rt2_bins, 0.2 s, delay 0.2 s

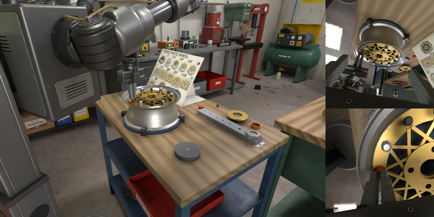R 375 -118 150, 0 0 -100, 94 -34 0, 6. L 535 110 307, -21 -60 -77, 94 -33 0, 110. Base. Camera -295 -621 477, 80 42 -43, 46 -89 -1

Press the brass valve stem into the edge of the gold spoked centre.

0 127 128 122 128 128 128 254 128 128 128 128 128 128 0 128 128 128
